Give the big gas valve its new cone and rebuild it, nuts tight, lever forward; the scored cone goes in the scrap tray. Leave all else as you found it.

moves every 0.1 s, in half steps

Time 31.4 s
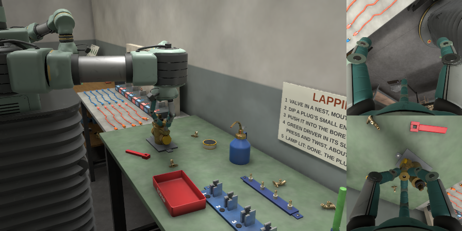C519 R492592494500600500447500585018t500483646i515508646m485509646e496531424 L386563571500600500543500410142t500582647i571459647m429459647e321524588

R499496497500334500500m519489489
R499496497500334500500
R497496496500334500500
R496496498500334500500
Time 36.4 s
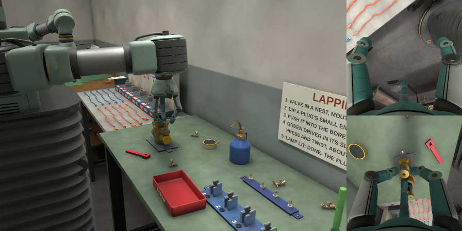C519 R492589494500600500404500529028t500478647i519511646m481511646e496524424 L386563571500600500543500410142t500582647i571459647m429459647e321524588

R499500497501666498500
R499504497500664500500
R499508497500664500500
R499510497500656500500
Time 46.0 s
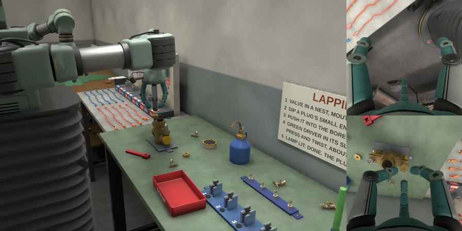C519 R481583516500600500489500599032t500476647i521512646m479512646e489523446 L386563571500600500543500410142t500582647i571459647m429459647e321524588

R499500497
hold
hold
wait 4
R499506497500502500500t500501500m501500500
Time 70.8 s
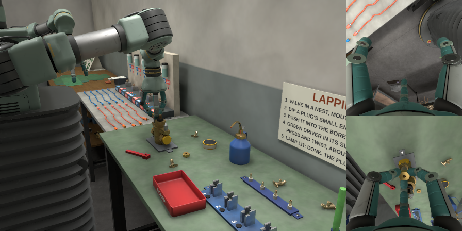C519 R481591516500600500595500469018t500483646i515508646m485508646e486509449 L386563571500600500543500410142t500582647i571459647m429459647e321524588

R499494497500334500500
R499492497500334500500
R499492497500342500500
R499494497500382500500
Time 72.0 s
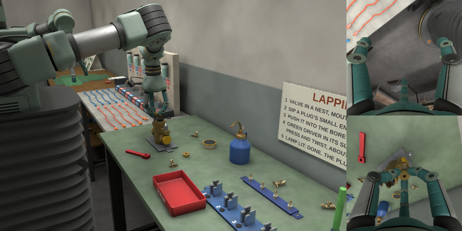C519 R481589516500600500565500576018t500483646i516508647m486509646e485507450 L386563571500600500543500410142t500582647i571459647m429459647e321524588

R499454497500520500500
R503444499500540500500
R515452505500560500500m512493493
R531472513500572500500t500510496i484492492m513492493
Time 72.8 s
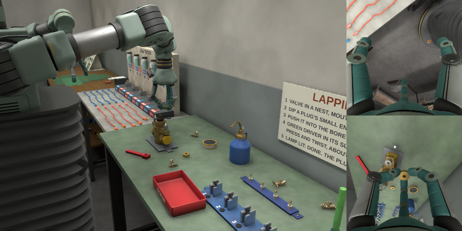C519 R493586522499600499599501515018t500483646i515509646m485508646e483508454 L386563572500600500543500410142t500582647i571459647m429459647e321524588

R566580530501620498500
R546596520501622498500
R527606509501616498500
R513604502501604498500
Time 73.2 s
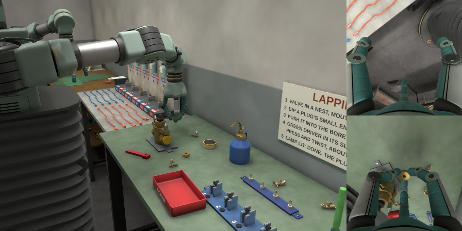C519 R501601526499600499588500453018t500483646i515509646m485508646e481521461 L386563572500600500543500410142t500582647i571459647m429459647e321524588

R503588499501574498500
R499568497501546498500
R497548496501522498500
R499534497t500509496i487492493m513494494
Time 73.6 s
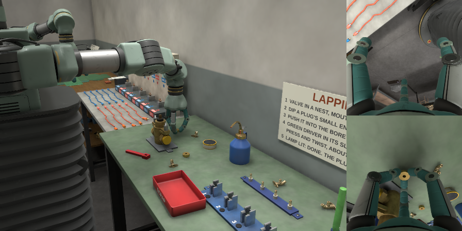C519 R501612526500600499573500432018t500483646i515509646m485508646e480530462 L386563571500600500543500410142t500582647i571459647m429459647e321524588

R499520497
hold
Rm514494493
hold
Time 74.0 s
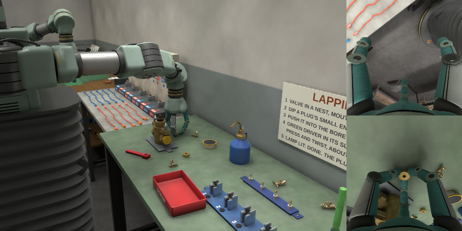C519 R501615526500600499573500431018t500483646i515509646m485508646e479532463 L386563572500600500543500410142t500582647i571459647m429459647e321524588

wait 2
R497496496
R497494496
hold
R497494496
hold
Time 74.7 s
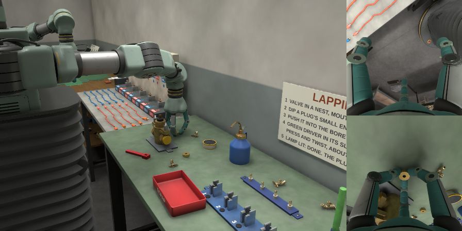C519 R501614526500600499573500431018t500483646i515509647m485509646e480532462 L386563571500600500543500410142t500582647i571459647m429459647e321524588

hold
hold
Rt500505498i493496497m507497497
R497492496t500499500i499500500m501500500
R497480496t500498500i501501500m499501500
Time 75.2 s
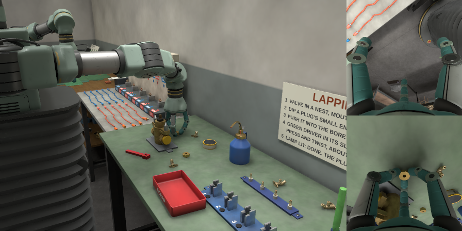C519 R501614526500600499573500431021t500482646i516509647m484509647e480532462 L386563571500600500543500410142t500582647i571459647m429459647e321524588

R499464497t500497500i502501500m498501500
R499432497502498501500t500497499i503502499m497502499
R498402495500494500500t500493500i507504499m493504499
R490376484500490500500t500487501i512507500m488507500
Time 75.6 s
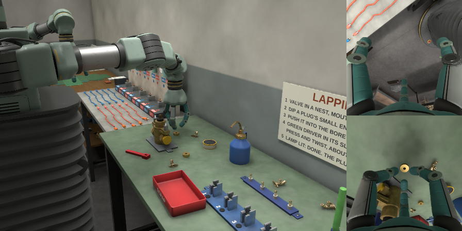C519 R501606526500600500573500432028t500477646i519511646m481511646e481526461 L386563572500600500543500410142t500582647i571459647m429459647e321524588

R479366470500488500500t500489501
R462368446500486500500
R449378426500488500500
R442392414500488500500t500499500
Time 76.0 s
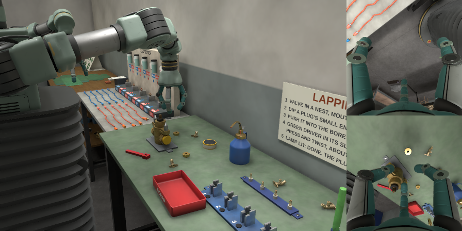C519 R497586520500600500578500437051t500467647i529517647m471517647e484509452 L386563572500600500543500410142t500582647i571459647m429459647e321524588

R441406411499488502500
R446430423499490502500
R457458437499490502500
R471502459499492502500
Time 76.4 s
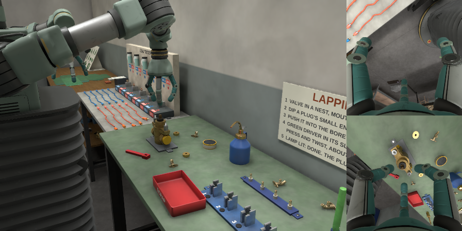C519 R487574507500600500582500442052t500466647i529517647m471517647e487497439 L386563571500600500543500410142t500582647i571459647m429459647e321524588

R485536477500494500500
R492554489500496500500
R496554494
R500536496
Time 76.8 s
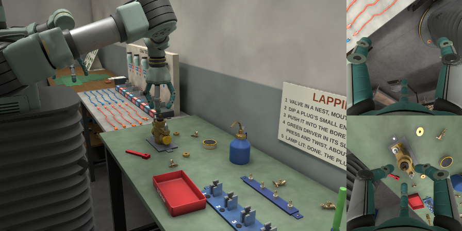C519 R486581505500600500583500444052t500466647i529517647m471517647e489501438 L386563572500600500543500410142t500582647i571459647m429459647e321524588

hold
R499506497
hold
hold
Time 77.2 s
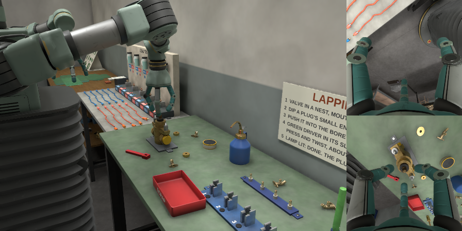C519 R486583505500600500583500444052t500466647i529517647m471517647e489502438 L386563571500600500543500410142t500582647i571459647m429459647e321524588

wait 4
R499510497
R499524497
R499544497
R499554497
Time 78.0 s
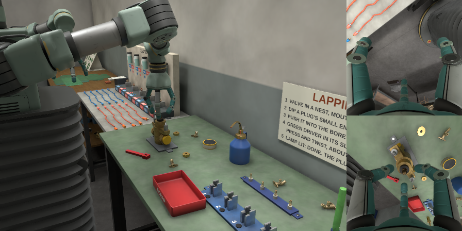C519 R486586505500600500583500444052t500466647i529517647m471517647e489504438 L386563571500600500543500410142t500582647i571459647m429459647e321524588

R499556497
R498548499
R499530497
hold
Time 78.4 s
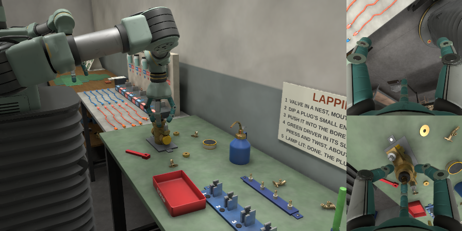C519 R486594505500600500583500444052t500466647i529517647m471517647e490510440 L386563571500600500543500410142t500582647i571459647m429459647e321524588

R499504497
hold
hold
hold
Rt500505500i496497500m504498500
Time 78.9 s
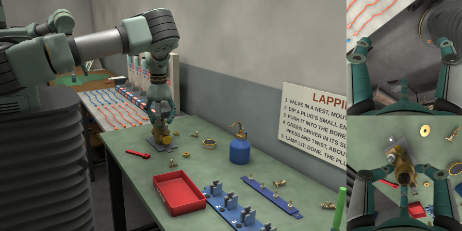C519 R486595505500600500583500444052t500466647i529517647m471517647e490510440 L386563571500600500543500410142t500582647i571459647m429459647e321524588

Ri495497500
Rt500505500i495497500m504498500
Rt500505500i495497500m504498500
Rt500505500i495497500m504498500
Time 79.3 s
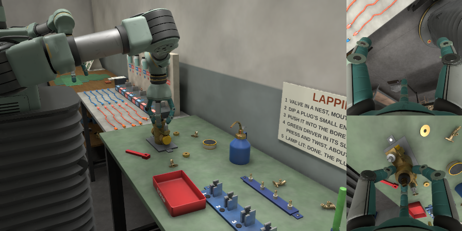C519 R486595505500600500583500444041t500472647i525514647m475515647e490510440 L386563571500600500543500410142t500582647i571459647m429459647e321524588

Rt500501500i499500500m504498500
Rt500503499i495497498m503498499
Rt500509497i488493495m510494496
Rt500513495i484491493m514492494
hold
R499494497
R499484497t500511496
R499470497
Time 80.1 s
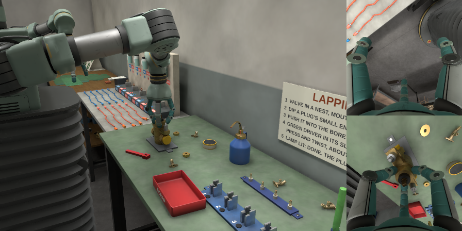C519 R486595505500600500583500444036t500474647i523513647m477513647e490510440 L386563572500600500543500410142t500582647i571459647m429459647e321524588

R499448497i485490493m514492494
R499428497t500513495i483489492m516491493
R498414499t500515494i481488490m518490491
R496410498i480488490
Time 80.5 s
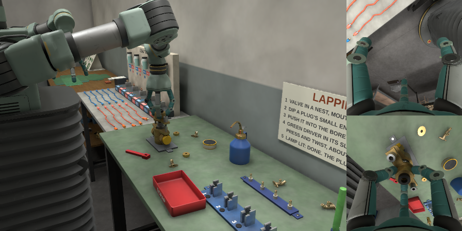C519 R486587505500600500583500444036t500474647i523513647m477513646e490505438 L386563571500600500543500410142t500582647i571459647m429459647e321524588

R494416499
R487428498m518490491
R469456500
R447486503
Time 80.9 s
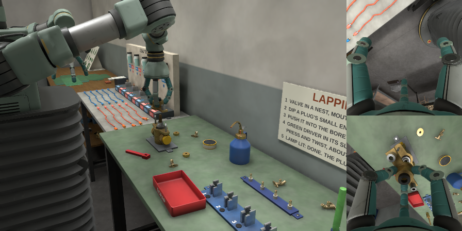C519 R484576506500600500583500444036t500474647i523513647m478513646e488498437 L386563571500600500543500410142t500582647i571459647m429459647e321524588

R419518507
R397540510
R386554511
R388564510
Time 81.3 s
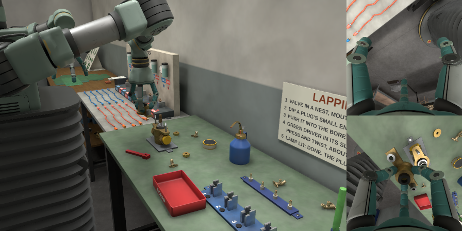C519 R471581507500600500583500444036t500474647i523513647m478513646e486499442 L386563572500600500543500410142t500582647i571459647m429459647e321524588

R407578508
R431594504
R458608500
R477612498
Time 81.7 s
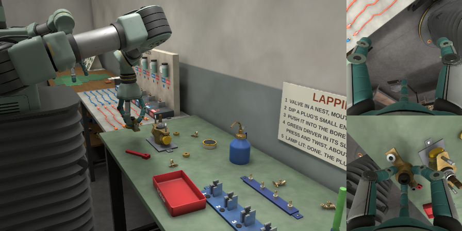C519 R458597509500600500583500444036t500474647i523513647m478513646e485508450 L386563572500600500543500410142t500582647i571459647m429459647e321524588

R490596497
R495576497
R499552497
R499536497
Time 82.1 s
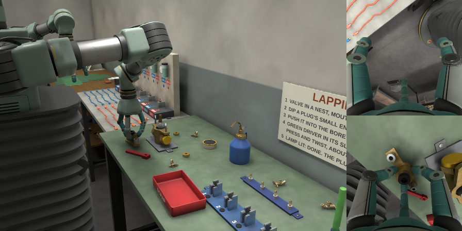C519 R458610509500600500583500444036t500474647i523513647m478513646e486518453 L386563572500600500543500410142t500582647i571459647m429459647e321524588

R499518497
hold
hold
hold
hold
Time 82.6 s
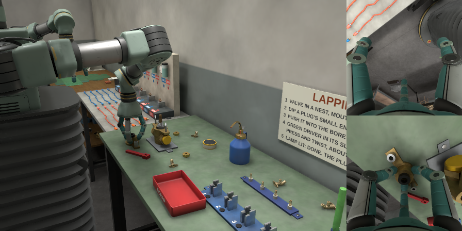C519 R458612509500600500583500444036t500474647i523513647m477513646e486520453 L386563571500600500543500410142t500582647i571459647m429459647e321524588

R499496497t500508497i490494496m510495496
R499494497t500499500i499500500m501500500
R499484497t500498500i501501500m499501500
R499470497t500498500i502501500m498501500
R499446497t500497500i503501500m497502500
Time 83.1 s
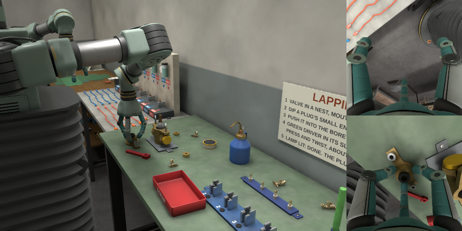C519 R458610509500600500583500444041t500472647i525514647m475514647e486519453 L386563571500600500543500410142t500582647i571459647m429459647e321524588

R499428497t500495500i505503500m495502500
R504410497i504502500m497502500
R513402495m498501500
R535402493
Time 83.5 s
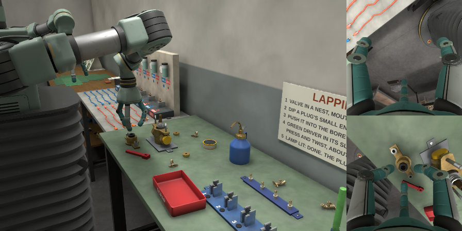C519 R459597509500600500583500444050t500467647i529516647m472516647e486511450 L386563572500600500543500410142t500582647i571459647m429459647e321524588

R558408491i500500499
R584408488
R602408487
R607410486
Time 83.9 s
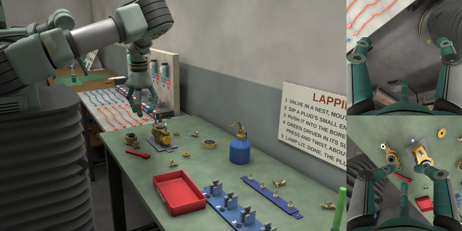C519 R472583507500600500583500444050t500467647i529516646m472516647e487502443 L386563571500600500543500410142t500582647i571459647m429459647e321524589

R600418487
R582440487
R563468489
R539508492
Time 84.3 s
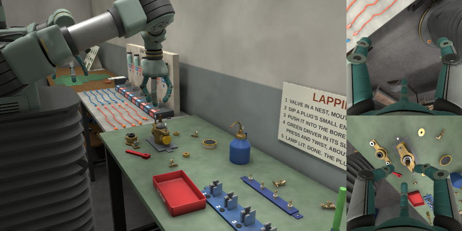C519 R484574506500600500583500444050t500467647i529516646m472516647e487496437 L386563571500600500543500410142t500582647i571459647m429459647e321524588

R522540495
R508556497
R501552498
R499534497
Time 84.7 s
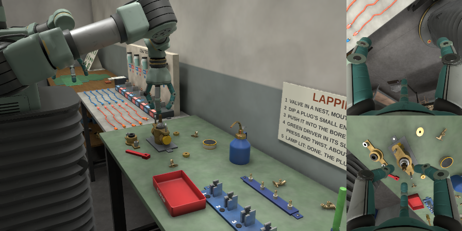C519 R486581506500600500583500444050t500467647i529516646m472516647e489501438 L386563572500600500543500410142t500582647i571459647m429459647e321524588

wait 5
R499498497
hold
hold
R499504497t500509500i493496500m508496500
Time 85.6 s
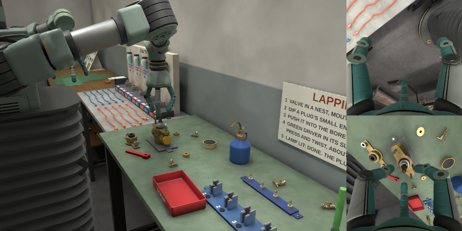C519 R486584505500600500583500444050t500467647i529516646m472516647e489502438 L386563571500600500543500410142t500582647i571459647m429459647e321524588

R499512497t500512500i490495500m510494500
R499520497t500505500i495498500m504498500
R499524497t500505498i493496498m507496497
R499526497t500503500i498498500m503498500
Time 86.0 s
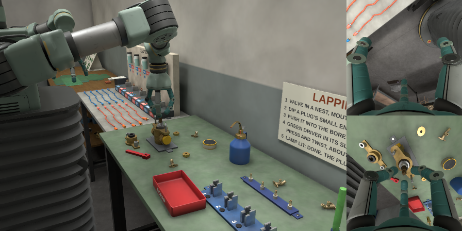C519 R486586505500600500583500444031t500476646i521512646m480512646e489504438 L386563571500600500543500410142t500582647i571459647m429459647e321524588

R499526497t500505498i496497498m506497498
R499524497t500509496i490494495m511494495
R499522497t500501500i499500500m501499500
Rt500504499i495497498m505497498
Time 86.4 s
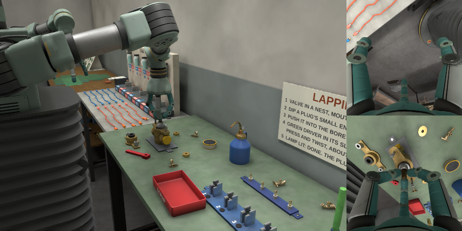C519 R487590505500600500583500444014t500484644i514508643m488507643e490507439 L386563571500600500543500410142t500582647i571459647m429459647e321524588

Rt500497502i503502502m497501502
Rt500496502i504502503m495503503
hold
hold
